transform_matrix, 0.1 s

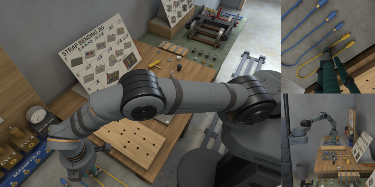R 561 375 24, 0 1 -100, 99 -13 0, 36. Base. Camera 298 487 741, 25 -58 -77, -93 -37 -2
matrix: 0.128 0.992 0.001 0.561 0.992 -0.128 0.008 0.375 0.008 -0.001 -1.000 0.024; gripper: 0.036
base: 0.000 0.000 0.000

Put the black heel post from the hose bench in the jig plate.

matrix: 0.128 0.992 0.001 0.562 0.992 -0.128 0.008 0.375 0.008 0.000 -1.000 0.017
